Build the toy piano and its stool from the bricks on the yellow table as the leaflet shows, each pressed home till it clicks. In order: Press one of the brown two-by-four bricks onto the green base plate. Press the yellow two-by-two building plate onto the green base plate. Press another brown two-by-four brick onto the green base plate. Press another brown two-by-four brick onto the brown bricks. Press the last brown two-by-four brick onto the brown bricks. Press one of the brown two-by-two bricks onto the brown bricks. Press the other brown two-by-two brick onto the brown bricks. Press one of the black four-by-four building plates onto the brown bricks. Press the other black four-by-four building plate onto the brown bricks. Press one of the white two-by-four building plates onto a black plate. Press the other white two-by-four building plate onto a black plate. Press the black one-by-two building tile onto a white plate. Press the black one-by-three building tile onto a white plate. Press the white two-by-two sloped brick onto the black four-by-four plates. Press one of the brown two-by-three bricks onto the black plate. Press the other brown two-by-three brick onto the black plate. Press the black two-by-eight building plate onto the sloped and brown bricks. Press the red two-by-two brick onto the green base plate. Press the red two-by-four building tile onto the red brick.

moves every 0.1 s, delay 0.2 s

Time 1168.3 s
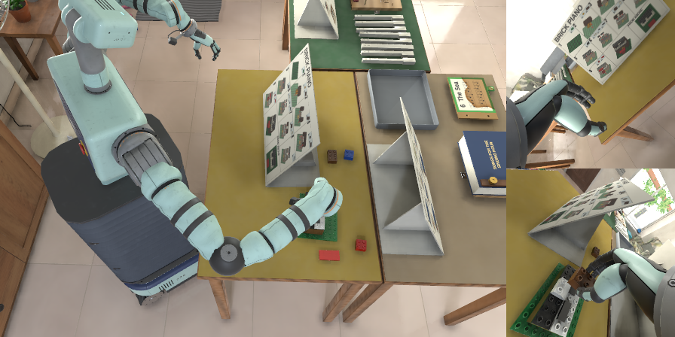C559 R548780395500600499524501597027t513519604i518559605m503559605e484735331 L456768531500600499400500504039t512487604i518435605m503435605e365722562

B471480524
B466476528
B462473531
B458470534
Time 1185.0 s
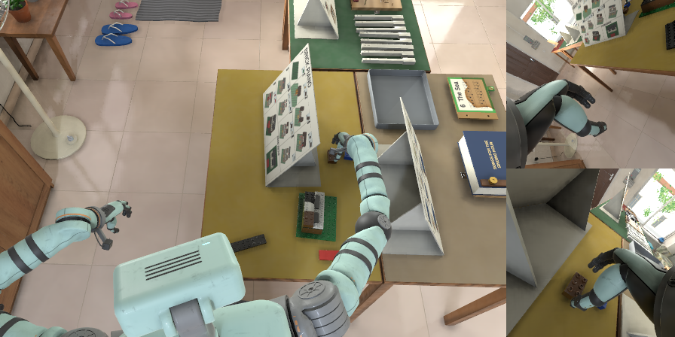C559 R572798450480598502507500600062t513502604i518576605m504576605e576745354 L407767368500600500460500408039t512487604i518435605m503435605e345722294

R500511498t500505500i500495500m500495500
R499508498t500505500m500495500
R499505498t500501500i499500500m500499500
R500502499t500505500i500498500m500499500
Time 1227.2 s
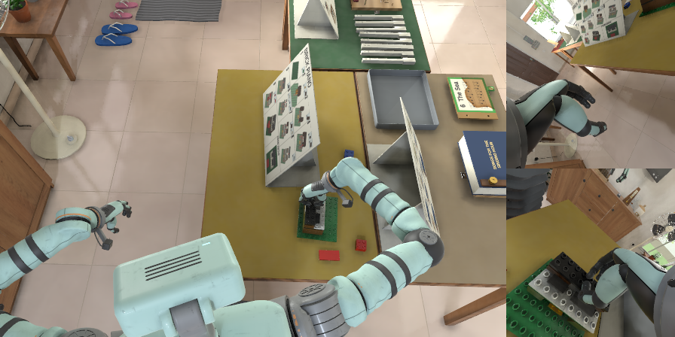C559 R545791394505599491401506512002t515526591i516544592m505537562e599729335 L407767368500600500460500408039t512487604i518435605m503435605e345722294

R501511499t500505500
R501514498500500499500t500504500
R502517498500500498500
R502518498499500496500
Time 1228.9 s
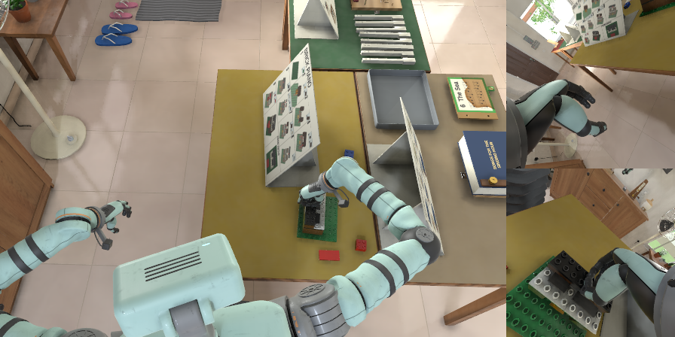C559 R545793394511599490401512512000t515532590i516544589m505537562e598729336 L407767368500600500460500408039t512487604i518435605m503435605e345722295

R500476499i500500499
R500484499i500497499
Ri500497499
hold
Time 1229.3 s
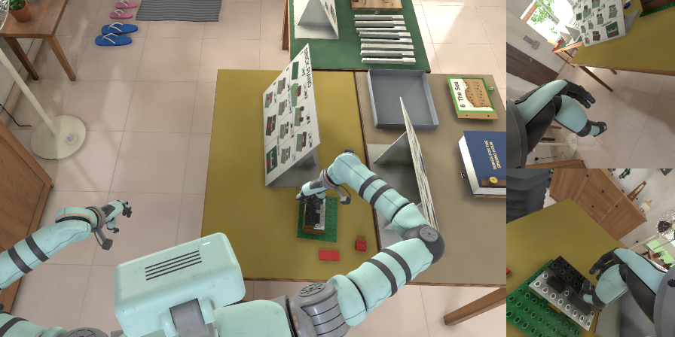C559 R545786394511599490401512512007t515527590i515556593m505537562e599725336 L407767368500600500460500408039t512487604i518435605m503435605e345722294

Ri500499500
hold
Rt500498504i500503505m500500504
Rt500488511i498514512m499504519
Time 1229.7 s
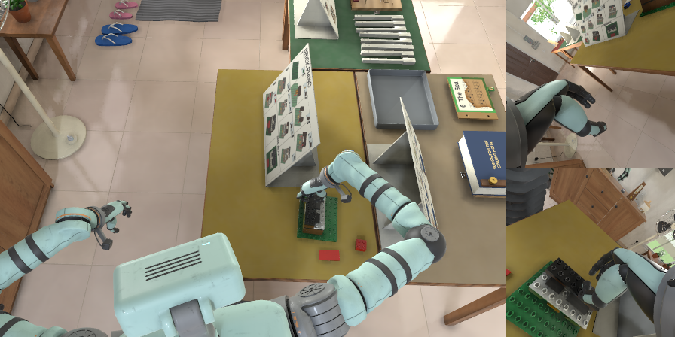C559 R545785394511599490401512512006t515526590i515553592m505537562e599725336 L407767368500600500460500408039t512487604i518435605m503435605e345722294

Rt500477514i499527513m498523537
Rt499469509i502531506m498544537
R500498499t499474503i504521501m499545524
Rt498484499i504510498m500530508
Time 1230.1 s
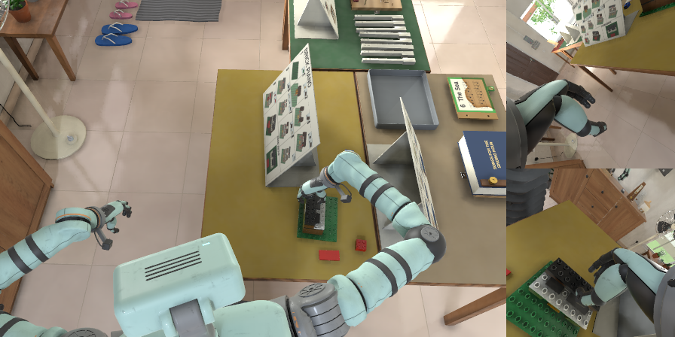C559 R545785393511599490401512512025t515516601i513567604m504540582e599725336 L407767368500600500460500408039t512487604i518435605m503435605e345722294

Rm500517501
Rm500508499
hold
hold
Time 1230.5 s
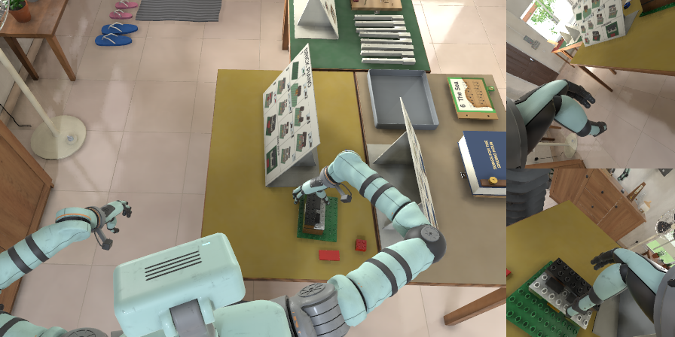C559 R545785393511599490401512512081t513490603i517588604m503587606e599725336 L407767368500600500460500408039t512487604i518435605m503435605e345722294

hold
R502497497501505500500t500509501i500489501m500494500
R505494496501510501500t500515501i500484501m500488500
R508493493501517501500t500515501i500484501m500487500
R511493491502523501500t500512500i500493500m500488500
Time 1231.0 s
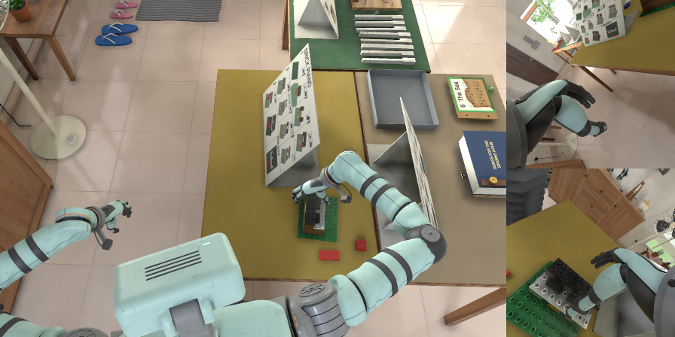C559 R546785393511599490402512515081t513491604i517586604m503588605e599724335 L407767368500600500460500408039t512487604i518435605m503435605e345722294

R514493489502527502500t500505500i500494500m500489500
R516494488502530502500t500505500m500495500
R517495487503531501500m500495500
R518496487503531500500t500508499i500496500m500499500
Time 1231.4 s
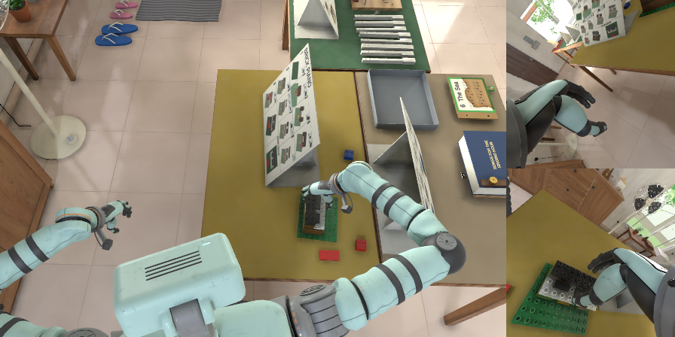C559 R549783391506599490410510542054t513507605i517572605m503574605e604714326 L407767368500600500460500408039t512487604i518435605m503435605e345722294

R518498486503531500500t500501500i500499500m500498500
R519500485503530500500t500505500i500496500m500498500
R520503484503528500500t500498500i500501500m500499500
R520506484503526499500
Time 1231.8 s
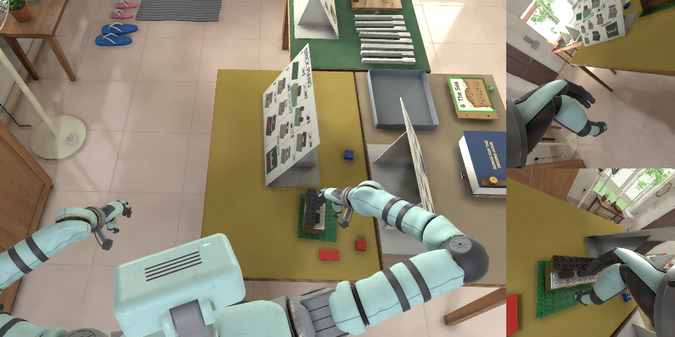C559 R558781385501600493445506583043t513513604i517567605m503569605e603695317 L407767368500600500460500408039t512487604i518435605m503435605e345722294

R524511482502527499500
R531516477503529499500
R534519475503526499500
R533521476502519499500
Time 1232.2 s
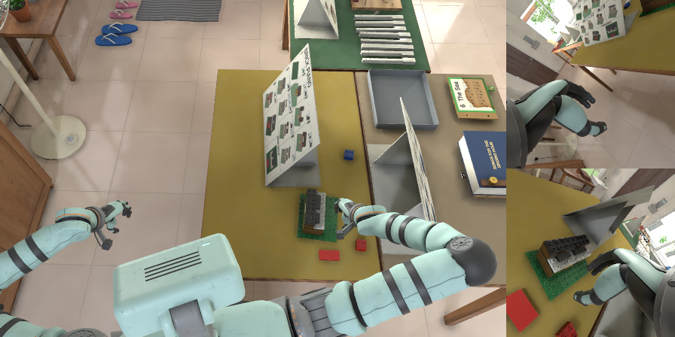C559 R568785377499600496484504599044t513511604i517568605m503568605e601687313 L407767368500600500460500408039t512487604i518435605m503435605e345722294

R527520480501511498500
R519516486
R511511492500501499500
R504506496500501500500
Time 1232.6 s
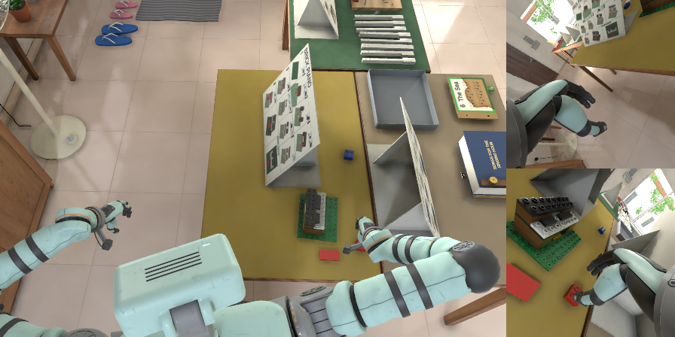C559 R582794368500600500513500599045t513511604i517568605m503568605e602689311 L407767368500600500460500408039t512487604i518435605m503435605e345722294

R501502498
R500500499
hold
hold
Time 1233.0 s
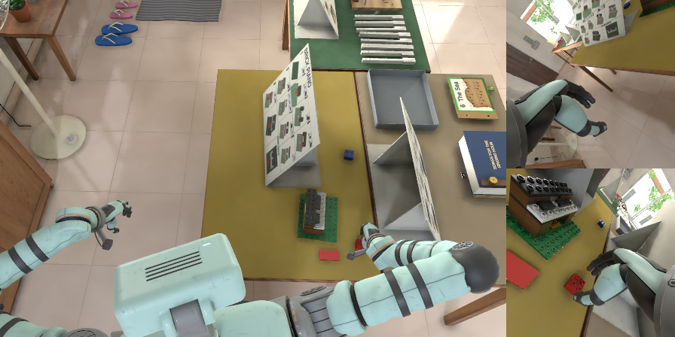C559 R585798366500600500514500599045t513511604i517568605m503568605e603691312 L407767368500600500460500408039t512487604i518435605m503435605e345722295

R501503502
R501508505501500500500
R501511503
R500512500t500503500i500497500m500497500
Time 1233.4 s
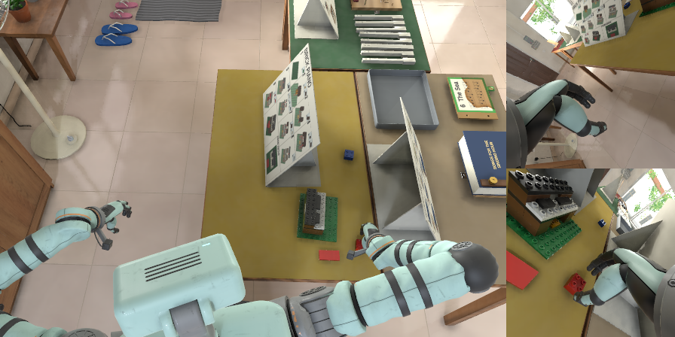C559 R585800367500600500514500599045t513511604i517568605m503568605e603692312 L407767368500600500460500408039t512487604i518435605m503435605e345722294

R500511499t500505500i500495500m500495500
R500509498
R500505499t500502500i500499500m500499500
R499502499t500506500i500497500m500499500
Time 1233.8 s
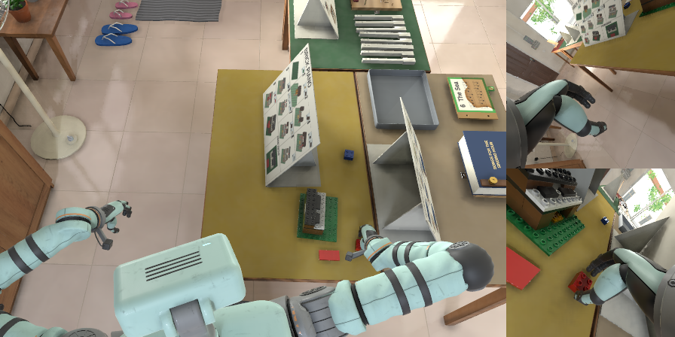C559 R585805367500600500514500599038t513514604i517565605m503565605e605697314 L407767368500600500460500408039t512487604i518435605m503435605e345722294

R500500499t500499500i501500500
R500499499t500504500i500497500m500498500
Rt500499500i500500501
Rt500504500i500498500
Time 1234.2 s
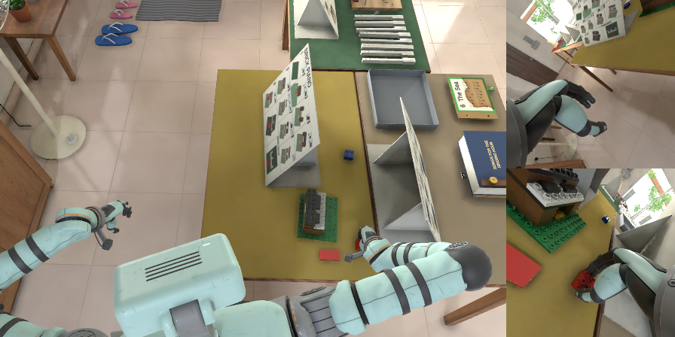C559 R585807367500600500514500599034t513516604i518562605m503563605e605699315 L407767368500600500460500408039t512487604i518435605m503435605e345722294

Rt500501500m500498500
Rt500504500i500494500m500495500
Rt500499500i500495500
Rt500501500i500499500m501500500
Rt500506499i500499499m500501500
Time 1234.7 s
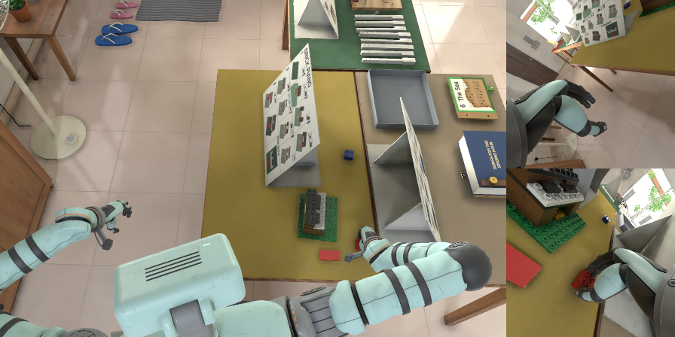C559 R585807367500600500514500599030t513518604i518561605m503561605e605699315 L407767368500600500460500408039t512487604i518435605m503435605e345722294

Rt501511498i500497499m500500499
R500499499t501513498i500494499m500497499
Rt501510498m500496499
Rt501510498i500492498m500495499
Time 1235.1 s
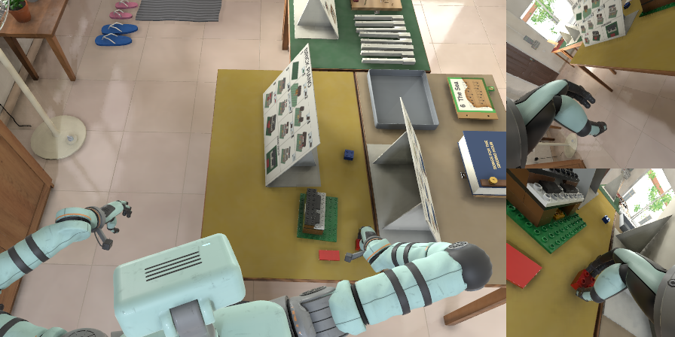C559 R585807367500600500514500599029t513519604i518560605m503561605e605699315 L407767368500600500460500408039t512487604i518435605m503435605e345722294

hold
hold
R500495499
R500491499
R499489499
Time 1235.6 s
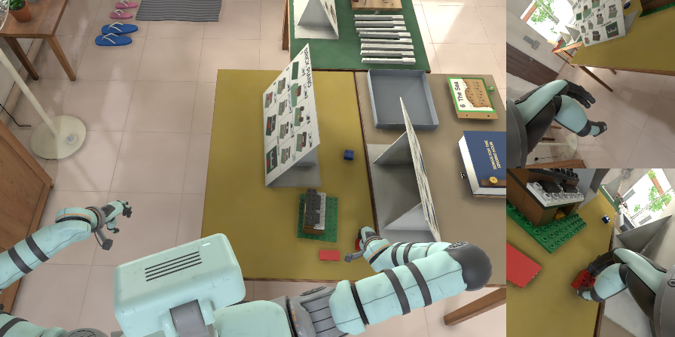C559 R585807367500600500514500599027t513520604i518559605m503560605e605699315 L407767368500600500460500408039t512487604i518435605m503435605e345722294

R498488500
R494485506
R487482515
R478479526
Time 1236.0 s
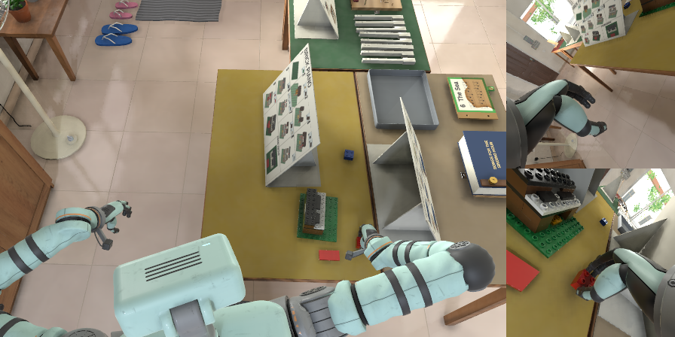C559 R585802368500600500514500599027t513520604i518559605m503560605e605696314 L407767368500600500460500408039t512487604i518435605m503435605e345722294

R471477533
R469480534500499500500
R471485532
R478492525
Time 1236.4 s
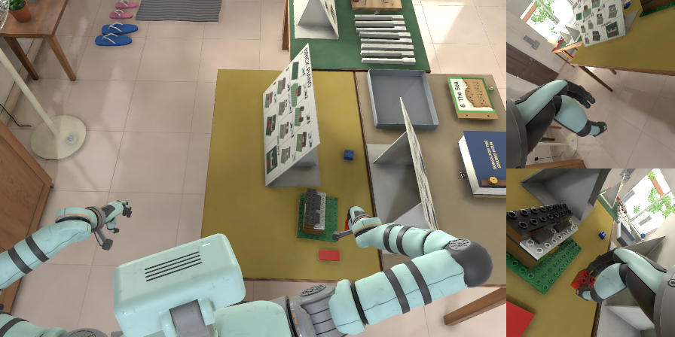C559 R574794380500600500514500599027t513520604i518559605m503560605e604696316 L407767368500600500460500408039t512487604i518435605m503435605e345722295

R485499517
R492513507
R498524501
R500523499e499515509
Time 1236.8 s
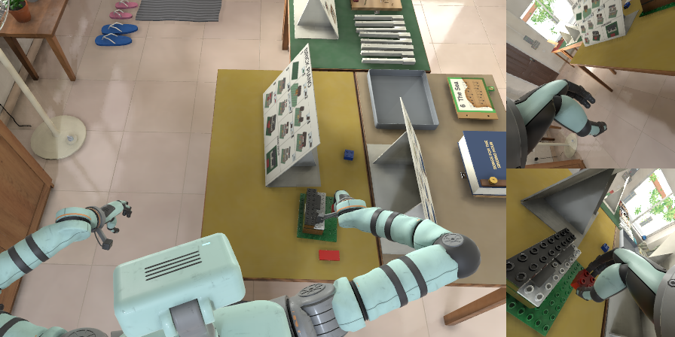C559 R565792391500600500514500599027t513520604i518559605m503560605e604704322 L407767368500600500460500408039t512487604i518435605m503435605e345722294

R500516499e498511508
R500509499e500507503
R500504498e500506501
hold
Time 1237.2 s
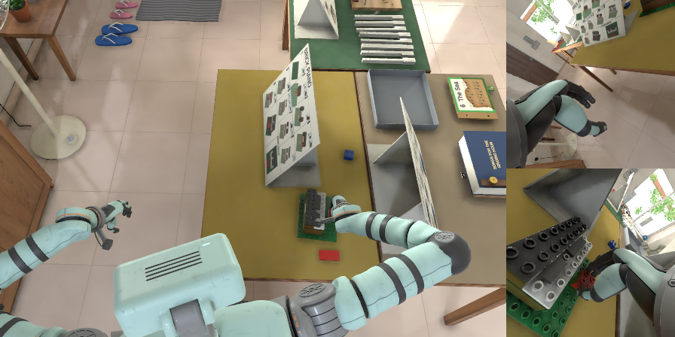C559 R565802391500600500514500599027t513520604i518559605m503560605e604711326 L407767368500600500460500408039t512487604i518435605m503435605e345722294

R500499499
hold
hold
hold
hold
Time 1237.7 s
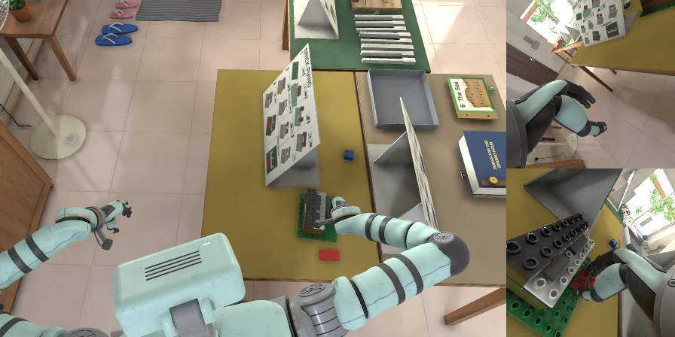C559 R565803391500600500514500599027t513520604i518559605m503560605e604713326 L407767368500600500460500408039t512487604i518435605m503435605e345722294

hold
R500499500500499500500
R500500500
R500502499
R500503499
R500502499
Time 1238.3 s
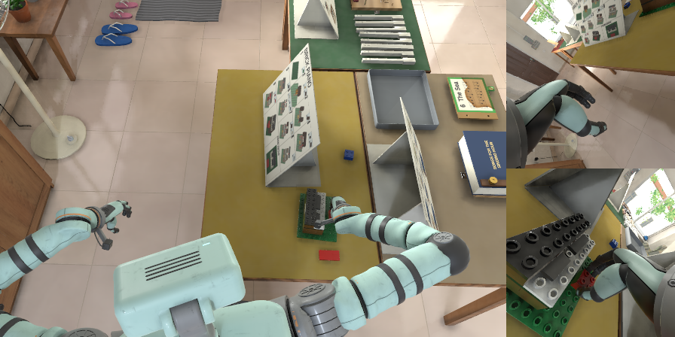C559 R565803391500600500513500599027t513520604i518559605m503560605e604713326 L407767368500600500460500408039t512487604i518435605m503435605e345722294

R500501499
R500501499
R500501499
R500501499
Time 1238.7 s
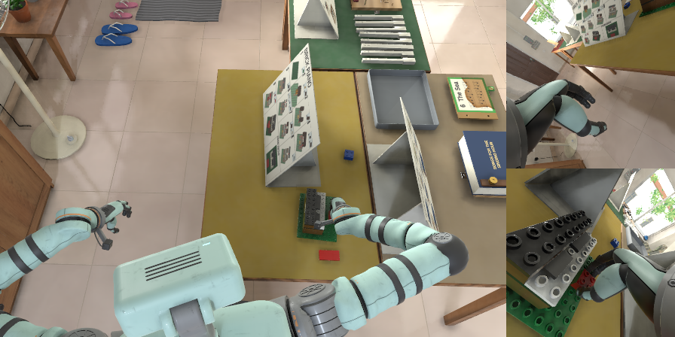C559 R565805391500600500513500599027t513520604i518559605m503560605e604714326 L407767368500600500460500408039t512487604i518435605m503435605e345722294

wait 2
Rt502520494i499488497m500494498
R500501499t503531488i499481494m500490497
R500503499t504535485i499478492m500488496
R500505499
R500507499i499478492m501488496
R501508499t504534485
R501507499
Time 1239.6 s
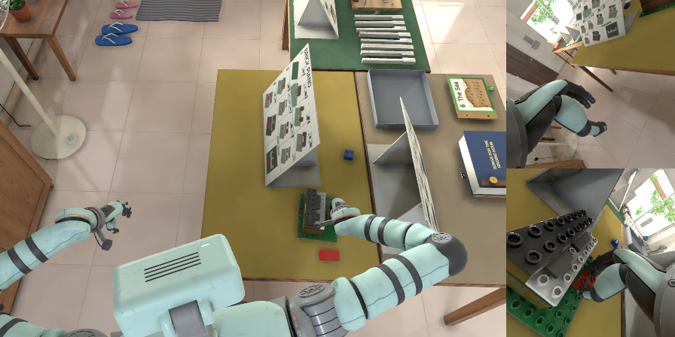C559 R565805391500600501513499599025t513521604i518558605m503559605e604715327 L407767368500600500460500408039t512487604i518435605m503435605e345722295

R500507499
hold
hold
R500505500t502518494i499488497m500494498
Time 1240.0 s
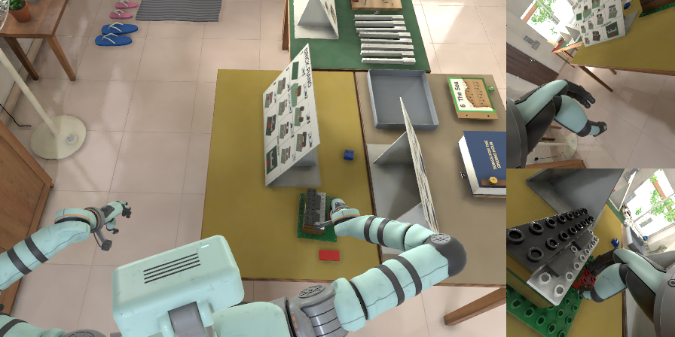C559 R565806391500600501513499599025t513521604i518559605m504559605e604716327 L407767368500600500460500408039t512487604i518435605m503435605e345722295

R500503499t500501500i500500501m500500501
R500501499t500499500i500501500m500501500
R501499499t500499500i500502500m500502500
Rt500499500i500502500m500502500
R500497498t500499500i500503500m500503500
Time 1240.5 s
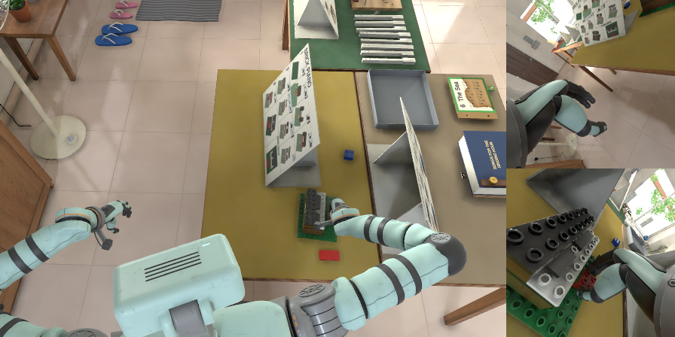C559 R565806391500600500513500599029t512518604i518560605m504560605e604716327 L407768368500600500460500408039t512487604i518435605m503435605e345722295

R499494498t500494500i500506500m500505500
R499490499t500495500
R500486500i500502500m500502500
R500483499t500499500
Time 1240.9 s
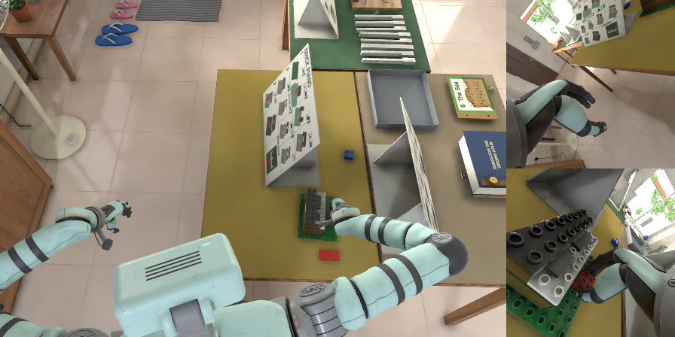C559 R565805391500600500513500599037t512515604i518565605m504564605e604715326 L407767368500600500460500408039t512487604i518435605m503435605e345722294

R500488499
hold
R500499499
hold
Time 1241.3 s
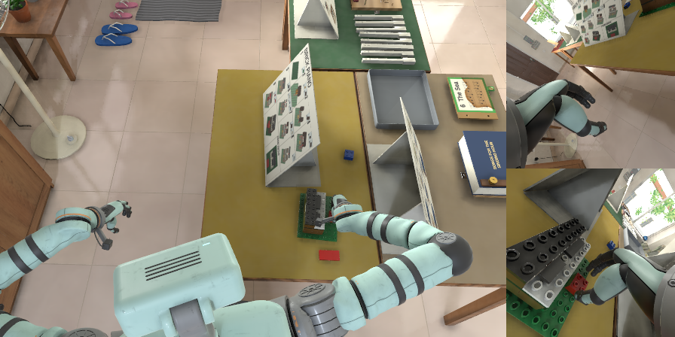C559 R565800391500600500513500599040t512513604i518565605m504566605e604711325 L407767368500600500460500408039t512487604i518435605m503435605e345722294

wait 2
Ri499501500m500499500
Rt500495501i498507501m500492497
Rt500486501i497515501m501477482
Rt500480500i496518500m501475469
Rt500481498i496516497m501481465
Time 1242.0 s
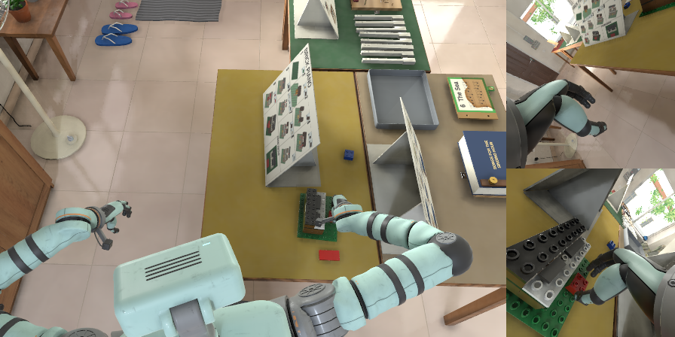C559 R565800391500600500513500599041t512512605i517567606m504564604e604711325 L407767368500600500460500408039t512487604i518435605m503435605e345722294

Ri498510498m500492477
Ri499505498m501497490
Rm500499495
Rm500500496
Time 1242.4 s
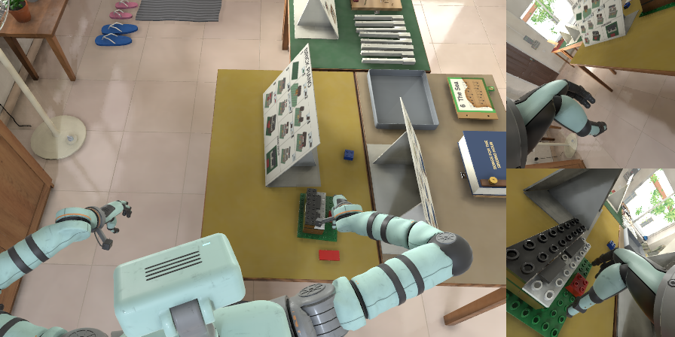C559 R565800391500600500513500599060t512491604i513589604m505537567e604711325 L407767368500600500460500408039t512487604i518435605m503435605e345722294

R500496499t501500500
R500493499
R500489499
R500486499
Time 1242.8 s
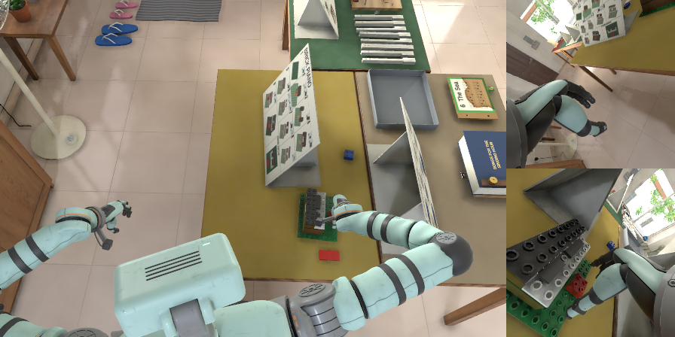C559 R565799391500600500513500599059t513490603i513585605m505537563e604710325 L407767368500600500460500408039t512487604i518435605m503435605e345722294

R498484494500498500500t500508500i500495499
R495482484500495501500t500509499
R496481473500488502500
R498484464500477504500t500505501i500497501
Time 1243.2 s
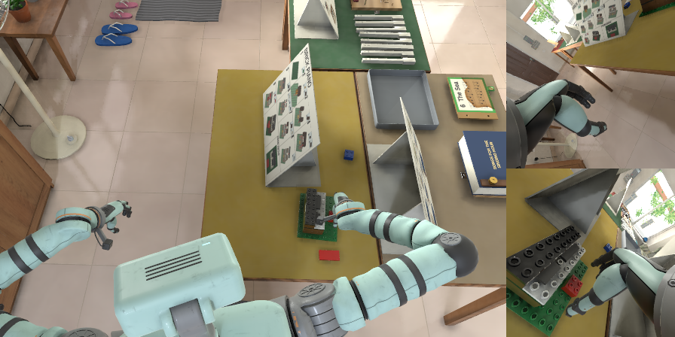C559 R565793389500600500510500599053t513494604i513583605m505537562e604706323 L407767368500600500460500408039t512487604i518435605m503435605e345722294

R501488461499470505500t498501500i500499499
R503493463498467505500t498500499
R503498469497466505500
R503500474497466506500
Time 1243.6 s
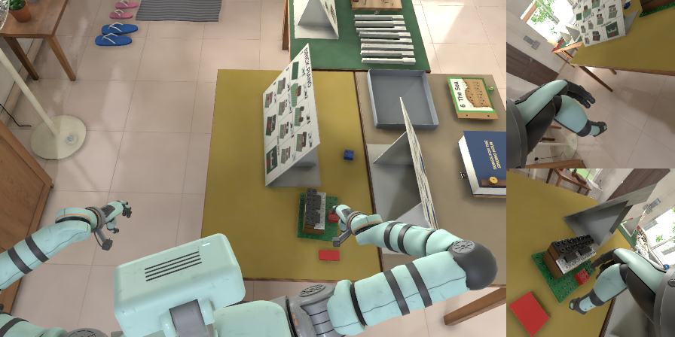C559 R564787374495600499474500597045t512500604i513579605m505537562e603691313 L407767368500600500460500408039t512487604i518435605m503435605e345722294

R501502478497466506500t501500500
R499506481496466504500t501500500
R497510484495466503500
R494514486494466503500
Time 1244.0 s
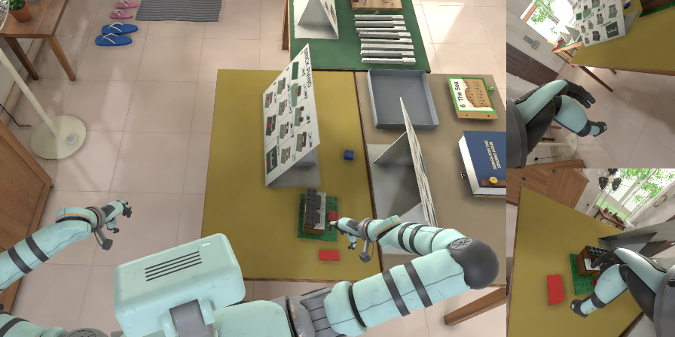C559 R564788364490599491430499571046t511499602i513579603m505537562e600686312 L407767368500600500460500408039t512487604i518435605m503435605e345722295

R493516490494468503500t501500500
R493515493495471501500
R493512496496477500500
R493509498497483500500
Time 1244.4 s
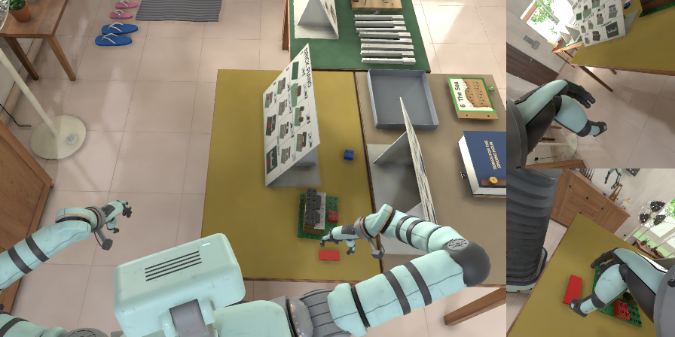C559 R562795358493597479404499528046t512499602i513579603m505537562e604698316 L407767368500600500460500408039t512487604i518435605m503435605e345722295

R495506498498490500500
R498504499500496500500
R499502499
hold
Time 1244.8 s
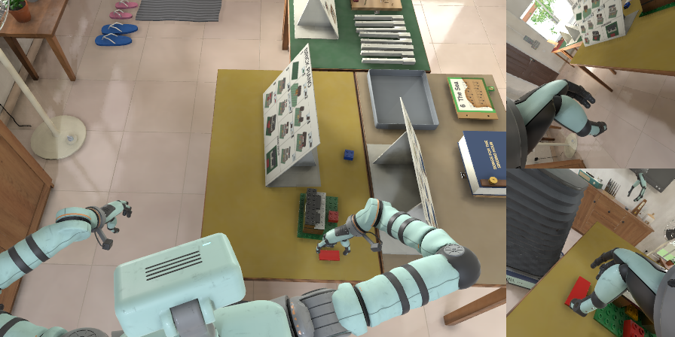C559 R560799358498597474400500506046t513499602i513579603m505537562e606711318 L407767368500600500460500408039t512487604i518435605m503435605e345722295

hold
hold
R501503501500498500500
R501509503499496500500
R501518503
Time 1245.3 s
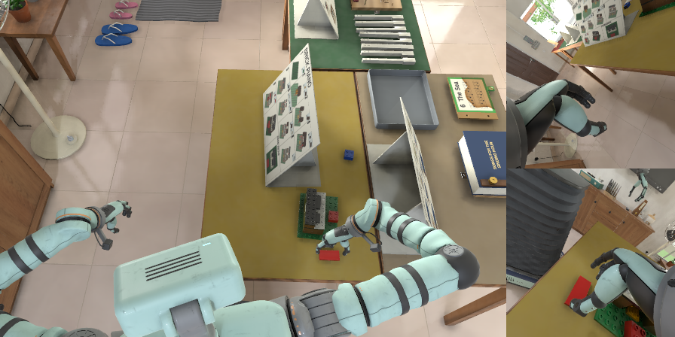C559 R560800358498597474400500506046t513499602i513579603m505537562e607712319 L407767368500600500460500408039t512487604i518435605m503435605e345722294

R501525501
R500520499
R500511499
R500507498t498500500
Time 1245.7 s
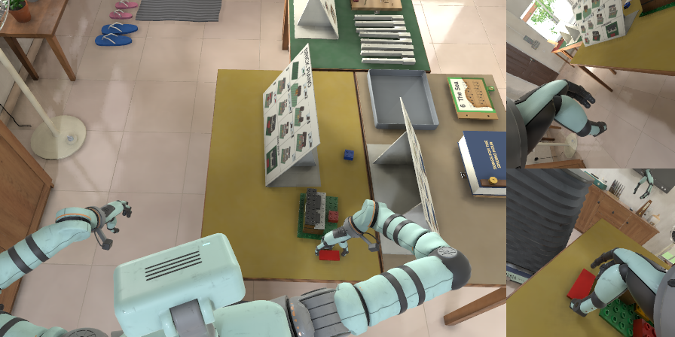C559 R560808359499596473400500502046t513499602i513579603m505537562e606722320 L407767368500600500460500408039t512487604i518435605m503435605e345722295

R500508497t498502498i499498496
Rt498506494i499496494
Rt499507494i500495494
R501506498500500501500t499508494i500494494
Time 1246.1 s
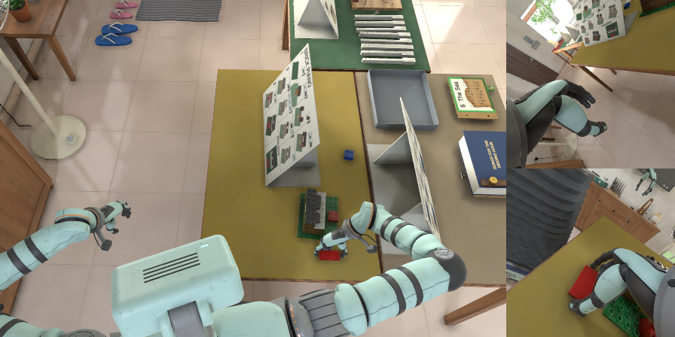C559 R560810359500597474400500502047t514498602i513579602m505537562e606724321 L407767368500600500460500408039t512487604i518435605m503435605e345722295

Rt498507494i500494494
Rt498503500i500496501
Rt498505502i500493503m500500498
R499500499m500500497
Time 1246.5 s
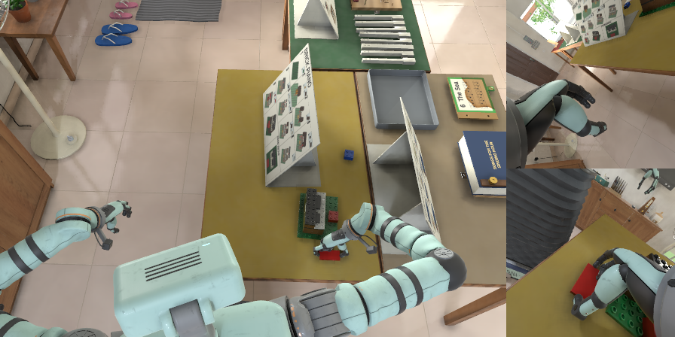C559 R560812359501596474400501502039t515504594i513575594m505537562e606724321 L407767368500600500460500408039t512487604i518435605m503435605e345722295

hold
Rt499507501m501500497
hold
hold
